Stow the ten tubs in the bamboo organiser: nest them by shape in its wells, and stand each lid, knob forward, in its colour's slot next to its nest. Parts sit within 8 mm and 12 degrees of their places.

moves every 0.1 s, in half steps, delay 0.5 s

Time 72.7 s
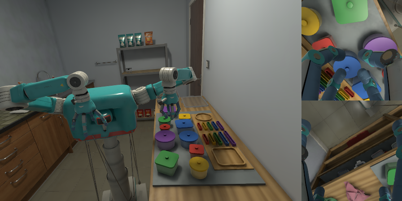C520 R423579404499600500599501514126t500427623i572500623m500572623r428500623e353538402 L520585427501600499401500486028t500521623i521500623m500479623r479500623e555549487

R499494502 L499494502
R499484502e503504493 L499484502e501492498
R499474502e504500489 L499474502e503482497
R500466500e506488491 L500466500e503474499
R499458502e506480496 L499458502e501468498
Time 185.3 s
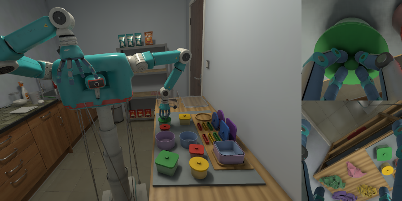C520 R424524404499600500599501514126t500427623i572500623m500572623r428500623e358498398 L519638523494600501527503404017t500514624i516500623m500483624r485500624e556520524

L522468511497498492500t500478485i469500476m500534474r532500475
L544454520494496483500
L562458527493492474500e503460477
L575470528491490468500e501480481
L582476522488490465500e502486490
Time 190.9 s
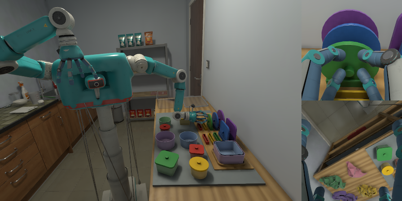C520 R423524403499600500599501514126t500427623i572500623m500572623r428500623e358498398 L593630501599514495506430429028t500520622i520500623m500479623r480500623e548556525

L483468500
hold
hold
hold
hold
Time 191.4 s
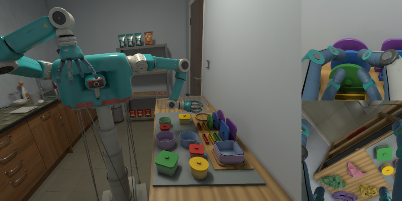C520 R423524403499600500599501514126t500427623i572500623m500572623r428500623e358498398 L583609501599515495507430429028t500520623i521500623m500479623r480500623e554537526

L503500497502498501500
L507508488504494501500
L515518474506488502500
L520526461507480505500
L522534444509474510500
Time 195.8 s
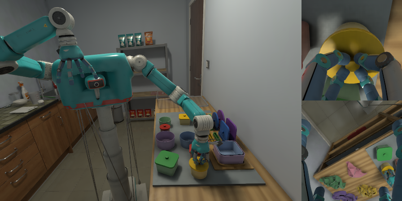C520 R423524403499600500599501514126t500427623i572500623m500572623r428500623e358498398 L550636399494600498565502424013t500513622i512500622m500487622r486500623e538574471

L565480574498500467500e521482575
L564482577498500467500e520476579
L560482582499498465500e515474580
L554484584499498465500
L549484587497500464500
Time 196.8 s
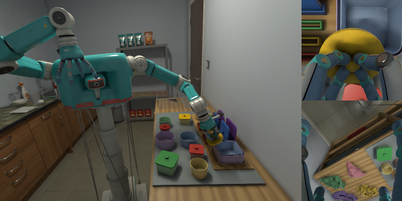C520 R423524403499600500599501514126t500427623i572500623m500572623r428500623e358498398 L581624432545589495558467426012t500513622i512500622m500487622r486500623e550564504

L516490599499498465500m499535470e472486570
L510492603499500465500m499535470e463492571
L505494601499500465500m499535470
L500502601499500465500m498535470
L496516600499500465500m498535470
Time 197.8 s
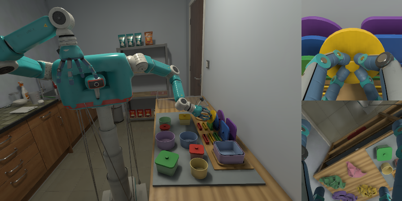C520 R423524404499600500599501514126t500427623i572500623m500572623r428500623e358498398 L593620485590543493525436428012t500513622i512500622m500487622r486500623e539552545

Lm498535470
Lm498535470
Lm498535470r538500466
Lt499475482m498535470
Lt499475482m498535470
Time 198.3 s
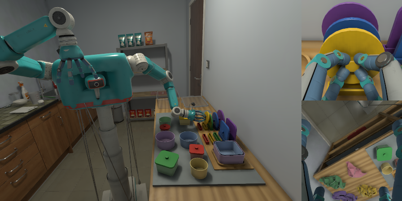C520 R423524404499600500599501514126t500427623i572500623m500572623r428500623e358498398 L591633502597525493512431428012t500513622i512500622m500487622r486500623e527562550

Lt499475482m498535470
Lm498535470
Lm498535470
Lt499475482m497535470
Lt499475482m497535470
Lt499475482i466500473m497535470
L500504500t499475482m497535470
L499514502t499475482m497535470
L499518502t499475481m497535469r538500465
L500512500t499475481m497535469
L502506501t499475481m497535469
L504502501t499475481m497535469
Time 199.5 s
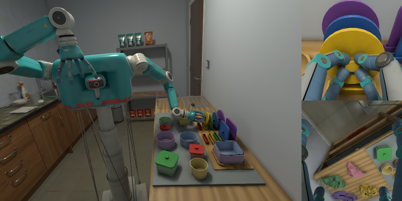C520 R423524403499600500599501514126t500427623i572500623m500572623r428500623e358498398 L591634502597524493512431428012t500513622i512500622m500487622r486500623e527564550

L504502500t499475481m497535469
L500504500t499475481m497535469
L496508500500498496500t499475481m497535469
L493510501500498489500t499475481m497535469
L491508501499500491500t499475481m497535469
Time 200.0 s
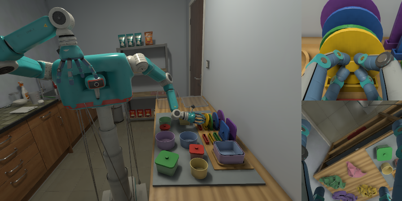C520 R423524403499600500599501514126t500427623i572500623m500572623r428500623e358498398 L591637502597524493512431428012t500513622i512500622m500487622r486500623e526566548

Lt499475481m497535469
Lt499475481m497535469
Lt499475481m497535469
Lt499475481i467500474m497535469
Lt499475481m497535469
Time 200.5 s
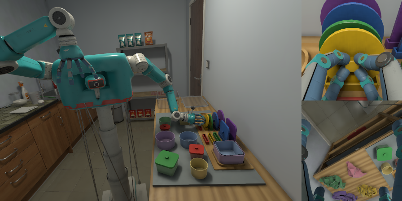C520 R423524403499600500599501514126t500427623i572500623m500572623r428500623e358498398 L591639502598521494510431428012t500513622i512500622m500487622r486500623e525569546

Lt499475481m497535469
L497500501t499475481m497535469
Lt499475481m497535469
Lt499475482m497535469
Lt499475482m497535469
Lt499475482m497535469
Lt499480487i473500482m498529479r532500476
L497498501t500493497i490500496m499511495r513500494
L496496500t500501500i501500500m500499500r499500500
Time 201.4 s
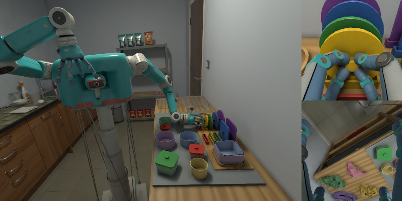C520 R423524403499600500599501514126t500427623i572500623m500572623r428500623e358498398 L590640502598519494509431429012t500513622i512500622m500487622r486500623e524570546

L496496500t500502500i502500500m500498500r498500500
L493496501t500503499i503500499m500497499r498500499
L482494501t500504499i503500499m500497499r497500499
L471490501t500504500i505500500m500497500r496500499
L478478502t500512501i513500501m500488501r488500500
L487466499499500502500t500519501i520500501m500480501r481500500
L484462491499498508500t500525501i526500501m500474501r475500501
L472464484498498516500t500527500i528500500m500472500r472500500
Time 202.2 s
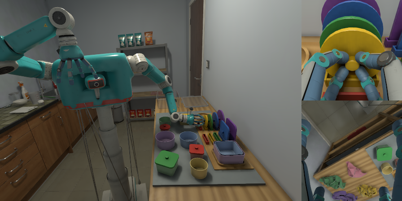C520 R423524403499600500599501514126t500427623i572500623m500572623r428500623e358498398 L589640502598519494509431429018t500516622i515500623m500484623r483500623e524570546

L461470478498498521500t500528500i529500500m500471500r471500500
L460476477497496523500t500528499i529500499m500471499r471500499
L460480477497496523500t500519500i522500499m500478499r478500499
L459482479499496523500m500487499
L460482477499496523500t500504500
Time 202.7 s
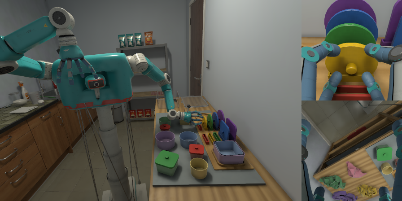C520 R423524404499600500599501514126t500427623i572500623m500572623r428500623e358498398 L583634501597522494511431429056t500536623i533500624m500466623r466500623e523566551

L460482477497496523500
L460482477497496523500
L460482477497496523500t500499500
L460486477497498523500t500499500
L460488477499496523500
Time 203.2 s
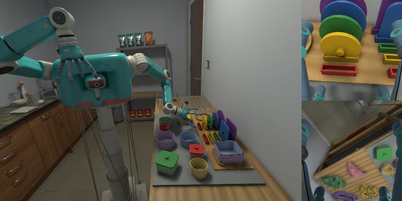C520 R423524404499600500599501514126t500427623i572500623m500572623r428500623e358498398 L572628495590543496528434431126t500572623i571500623m500429623r428500623e524560555

L460492475499496523500
L462496476497496523500
L461498478497496523500
L460500477497498523500e496520490
L460502477497496523500
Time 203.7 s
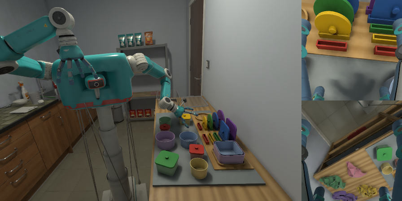C520 R423524403499600500599501514126t500427623i572500623m500572623r428500623e358498398 L560625489579561498544440433126t500573623i572500623m500427623r427500623e525558555

L460502477498496525500
L460502477499496523500
L460502475497496523500
L460502477497496525500
L461502478497498523500
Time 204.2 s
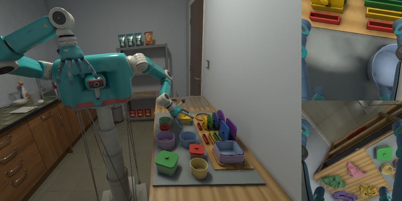C520 R423524403499600500599501514126t500427623i572500623m500572623r428500623e358498398 L549624483564577499559451436126t500572623i572500623m500427623r427500623e526562552

L460504477497498523500
L460504477499496523500e490526481
L460504475499496523500e489528480
L460504475497496523500e490526481
L460506477497496525500e492524482
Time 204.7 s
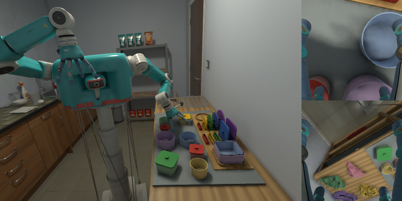C520 R423524403499600500599501514126t500427623i572500623m500572623r428500623e358498398 L537626476545589500571464439126t500572623i572500623m500427623r427500623e526567548

L461506478498498525500e492522482
L463506479497498523500
L465506479498496521500
L468508483500496517500
L477508487499498513500
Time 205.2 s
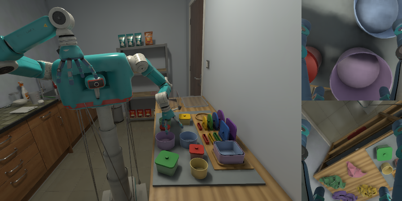C520 R423524403499600500599501514126t500427623i572500623m500572623r428500623e358498398 L526628469524597499579480442126t500573623i572500623m500427623r427500623e523574542

L487506495499500508500
L496500499
hold
hold
hold
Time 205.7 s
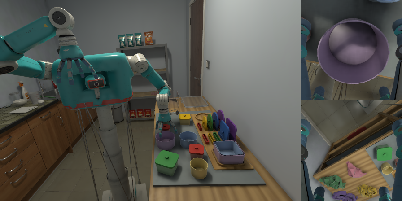C520 R423524403499600500599501514126t500427623i572500623m500572623r428500623e358498398 L515630464504600498583495444126t500573623i572500623m500427623r427500623e521580537

hold
L499522502
L500544500501500498500e485510500
L500542500e486512498
L500526500t500496500i496500500m500504500r505500500
L499512502t500490501i491500501m500509501r510500501
L500506500t500496501i493500502m500507502r507500502
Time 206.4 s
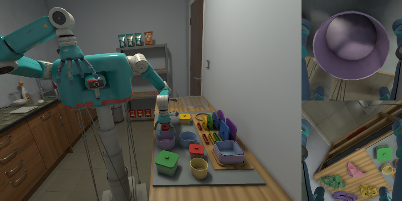C520 R423524403499600500599501514126t500427623i572500623m500572623r428500623e358498398 L514631463501600498583498444126t500573623i572500623m500427623r427500623e521580537

Lt500493502i488500503m500512503r512500503
L499498502t500489503i480500504m500520504r520500504
L499492502t500488503m500519504r519500504
L501482503
L510458508500496500500i482500504
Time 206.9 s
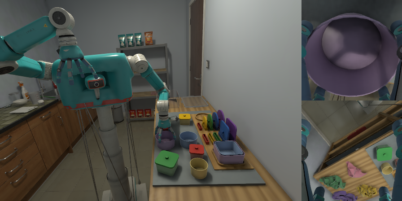C520 R423524403499600500599501514126t500427623i572500623m500572623r428500623e358498398 L514640462501600498583498444124t500568624i569500623m500431623r431500623e519582536

L519434518500492500500e510480517
L533422531500488500500e510470530
L546422542500482500500e508462540
L558442554500476500500e499456551
L570462563500472500500e488456556
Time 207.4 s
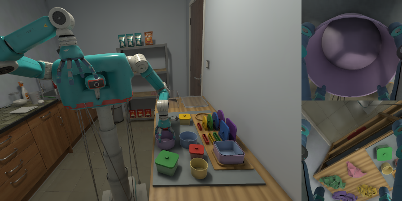C520 R423524403499600500599501514126t500427623i572500623m500572623r428500623e358498398 L514639463501600498583498444121t500567624i567500624m500433624r434500624e519582537

L574474567500472500500e480458555
L574478569500472500500e479460547
L574480569500470500500e480464539
L576482567500470500500e481472531
L576482567500470500500e486476524
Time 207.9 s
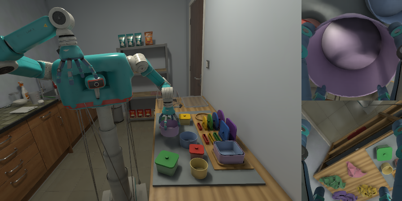C520 R423524403499600500599501514126t500427623i572500623m500572623r428500623e358498398 L524621472501600498590498457121t500567624i567500624m500433624r434500624e521573546

L576482567501470498500e490478520
L574482569503470499500e497480514
L574482569502470501500e501482509
L576484567500470500500e507484505
L576486567501470498500e510486502
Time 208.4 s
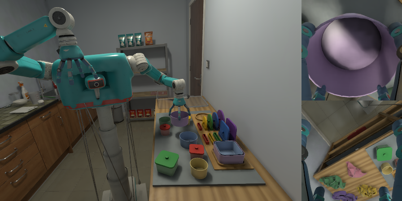C520 R423524404499600500599501514126t500427623i572500623m500572623r428500623e358498398 L547615492501600498599499486121t500567624i567500624m500433624r434500624e515561560

L574488567501472498500e516490498
L574490567500472500500
L576496567500470500500
L576506567501470498500
L570528563501472498500
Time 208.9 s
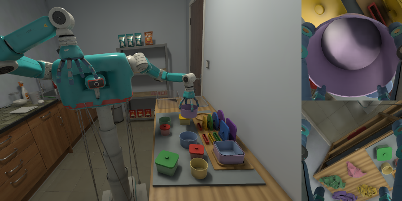C520 R423524404499600500599501514126t500427623i572500623m500572623r428500623e358498398 L567611509501600499599499513121t500567624i567500624m500433624r434500624e515557562

L562548555501476498500
L557564551502478501500
L550570546502480501500
L540564535501484498500
L528552526501488498500
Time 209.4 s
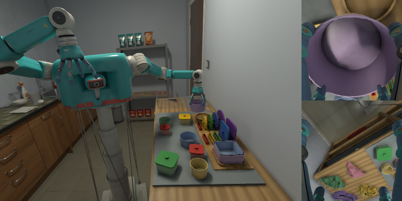C520 R423524404499600500599501514126t500427623i572500623m500572623r428500623e358498398 L588610528501600499592499540121t500567624i567500624m500433624r434500624e521554560

L515528517
hold
hold
hold
L497510501501500498500
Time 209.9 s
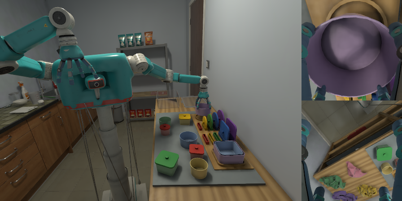C520 R424524404499600500599501514126t500427623i572500623m500572623r428500623e358498398 L603627540501600499582500557121t500567624i567500624m500433624r434500624e531559549

L498522499
L498524499
L500520500
L499518502
L500514500t500491502i487501503m500514503r513501503
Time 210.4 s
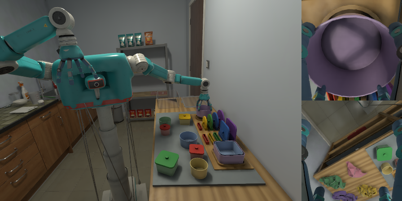C520 R423524404499600500599501514126t500427623i572500623m500572623r428500623e358498398 L605631542502600499581499559121t500567624i567500624m500433624r434500624e533560546

Lt500497501i496500501m500505501r504500501
Lt500501500i501500500m500499500r499500500
Lt500502500i502500500m500498500r498500500
Lt500503500m500498500r498500500
hold
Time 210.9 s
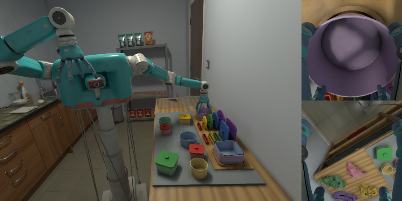C520 R423524404499600500599501514126t500427623i572500623m500572623r428500623e358498398 L605637542503600500581498559121t500567624i567500624m500433624r434500624e534563543

hold
L499496502
hold
L500492500
L500488500
L499476502
L497468501i501500500m500499500r499500500
L498476499t500501500i502500500m500498500r498500500
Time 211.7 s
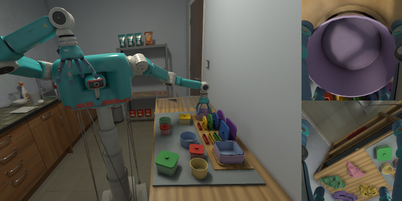C520 R423524403499600500599501514126t500427623i572500623m500572623r428500623e358498398 L605638542503600500581498559126t500571624i570500624m500430624r430500624e534563543

Lt500501499i502500499
Li502500499r499500500
hold
Lr499500500
hold
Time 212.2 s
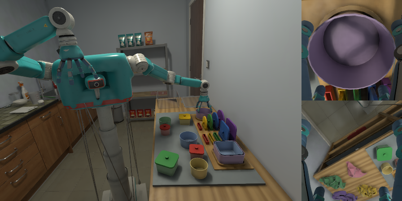C520 R423524403499600500599501514126t500427623i572500623m500572623r428500623e358498398 L605633542503600500581498559126t500571624i570500624m500430624r430500624e533561546

L497482497
L493456491
L480440475502498501500t500497500i498500500m500502500r503500500
L466436452t500494502i492500503m500508503r508500503e470494531
L454452432500498500500t500497500i497500500m500502500r503500500e469506522
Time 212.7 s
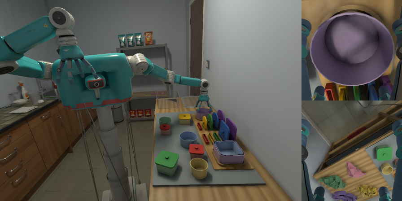C520 R423524404499600500599501514126t500427623i572500623m500572623r428500623e358498398 L605632542503600500581498559126t500572623i572500623m500428624r427500623e533561546

L449478419499496502500t500498501i496500501m500503501r503500501
L445498411t500494501i491500502m500509502r509500502
L445508411497498501500t500501499i502500499m500498499r498500499
L443510410t500497501i495500501m500504501r504500501
L443512410500498500500t500503498i504500497m500496497r496500497
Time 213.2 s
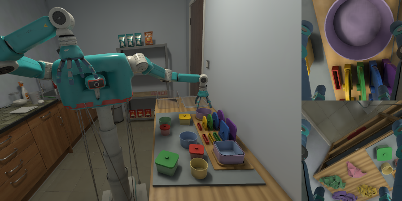C520 R423524404499600500599501514126t500427623i572500623m500572623r428500623e358498398 L599620534503600500580498560123t500568624i569500624m500432625r431500625e528558552

L443512410500498500500t500498500i498500500m500501500r501500500
L445512411499498502500t500493501i491500502m500509502r509500502
L447514412499498502500t500502500i503500499m500498499r498500499e499540465
L445516413499498502500t500504499
L445516413497498501500
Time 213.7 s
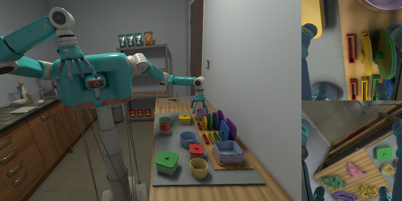C520 R423524404499600500599501514126t500427623i572500623m500572623r428500623e358498398 L583620510502600500579498562117t500566624i564500625m500435625r435500625e523564553

L446516414498496499500
L446518414
L445518411499498502500
L450518420e495538442
L459520436
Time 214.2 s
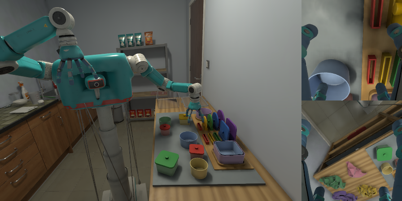C520 R423524403499600500599501514126t500427623i572500623m500572623r428500623e358498398 L568625485501600499577499564119t500567624i565500624m500435624r434500624e522574544

L472516458500498500500
L488506482
hold
hold
hold
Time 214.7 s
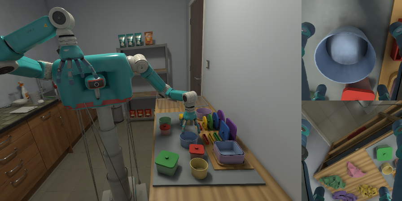C520 R423524403499600500599501514126t500427623i572500623m500572623r428500623e358498398 L553631460501600499576500565122t500568623i567500623m500433624r432500624e522585528

L499498502
L499502502
L501518503498502499500
L503532503
L501532503
L500524500t500495500i496500500m500503500r503500500
L500514500t500487500i488500500m500511500r511500500
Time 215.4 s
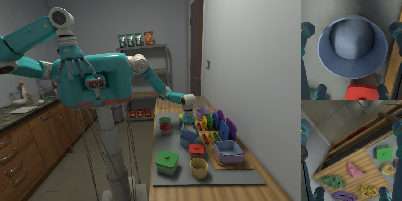C520 R423524403499600500599501514126t500427623i572500623m500572623r428500623e358498398 L551632458501600499575500566122t500568623i567500623m500433624r432500624e522586526

Li488500500
Lt500495500i499500500m500501500r501500500
Lt500499502i494500502m500506502r505500502
L499492502t500494502i486500503m500514503r513500503
L500482504t500491502i481500502m500520502r518500502
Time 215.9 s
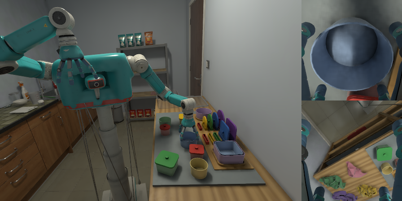C520 R423524403499600500599501514126t500427623i572500623m500572623r428500623e358498398 L551639458501600498576500565120t500567623i567500623m500433624r433500624e520587526

L510460519500502500500t500490501m500517502
L522442537500504500500i483500501
L536438560500508500500e513468544
L545444574500510500500
L550444580500510500500
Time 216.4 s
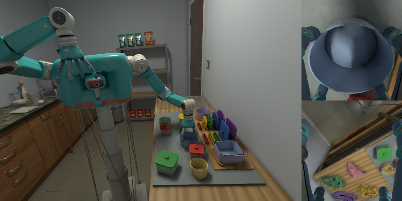C520 R423524403499600500599501514126t500427623i572500623m500572623r428500623e358498398 L551639458501600498576500565108t500560624i560500624m500439624r439500624e520587526

L550444580500510500500
L549448582500512500500
L549450582500510500500
L551450583500510500500e499458540
L553456584500510500500
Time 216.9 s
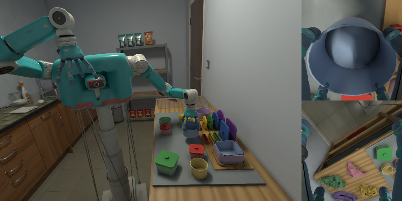C520 R423524403499600500599501514126t500427623i572500623m500572623r428500623e358498398 L559626470502600498579500561106t500560624i559500624m500440624r440500624e523580535

L552466586502512501500
L554474591503512499500
L556482592501512498500
L556488592500512500500
L557496590500512500500
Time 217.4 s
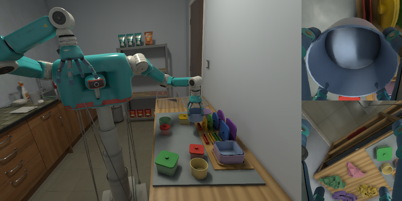C520 R423524404499600500599501514126t500427623i572500623m500572623r428500623e358498398 L573612493502600498585500553106t500560624i559500624m500440624r440500624e525566549

L555508587501512498500
L554528584501510498500
L550542580501510498500
L542546567501510498500
L533540548503508499500
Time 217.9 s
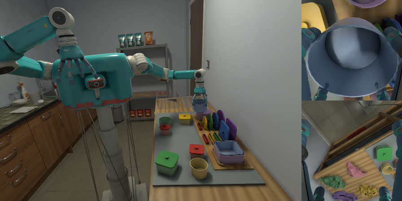C520 R423524404499600500599501514126t500427623i572500623m500572623r428500623e358498398 L588606517501600498590500543106t500560624i559500624m500440624r440500624e525556556

L516524526
L503506508
hold
hold
L499516502499498504500
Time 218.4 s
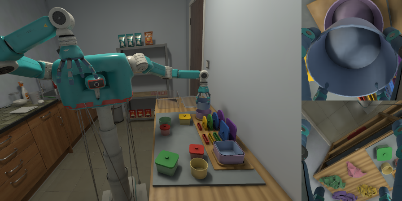C520 R423524404499600500599501514126t500427623i572500623m500572623r428500623e358498398 L602615539502600498594499534106t500560624i559500624m500440624r440500624e530553554

L499534502497498507500
L500548500498500506500
L500556500i484501501r516501501
L500550500i484501501r516501501
L500536500500500500500i484501501r516501501
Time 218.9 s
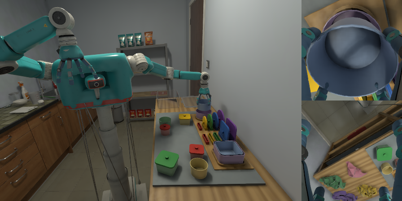C520 R423524404499600500599501514126t500427623i572500623m500572623r428500623e358498398 L605618542502600499595498532106t500560624i559500624m500440624r440500624e532554552

L502522501i484501501r516501501
L500512500t500493500i488501501m500512501r512501501
Lt500498501i496500501m500504501r504500501
L499498502t500501500i501500500m500499500r499500500
Lt500502500i502500500m500498500r498500500
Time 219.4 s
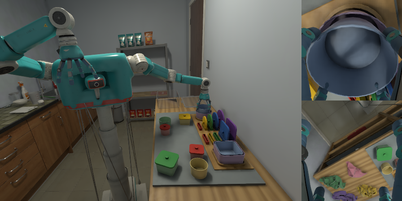C520 R423524404499600500599501514126t500427623i572500623m500572623r428500623e358498398 L605632543499600498595502533106t500560624i559500624m500440624r440500624e535560544

Lt500503500i503500500m500497500r497500500
L500496500t500504500i504500500m500496500r496500500
hold
Lt500503500i503500500
Lt500502499i503500499m500499499r499500499
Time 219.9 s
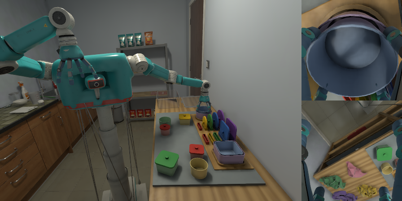C520 R423524403499600500599501514126t500427623i572500623m500572623r428500623e358498398 L605635543498600498595502532108t500561624i560500624m500439624r439500624e536560543

L500496500t500502499m500499499r499500499
L500494500m500498499r498500499
L500486500
L497474501i501500500
L487460499500496500500
